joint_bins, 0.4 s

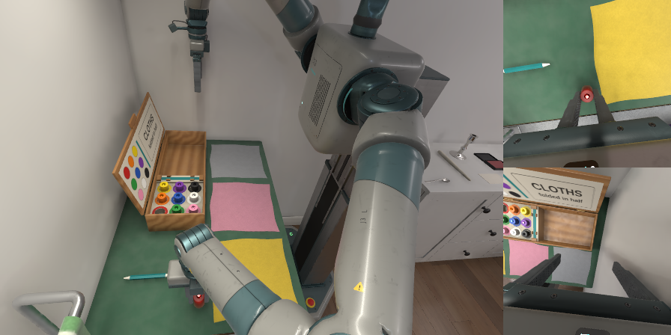R joints 135 -17 137 124 -118 -46 -77, 471 -374 1128, 0 0 -100, 0 -100 0, 128. L joints 63 62 -97 116 63 -68 -30, 452 353 826, 0 0 -100, -100 0 0, 30. Torso joints 818. Camera 429 639 1546, -17 -74 -65, -98 13 12

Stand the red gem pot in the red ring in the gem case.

128 128 128 128 128 128 128 255 149 138 136 148 148 107 129 48 128
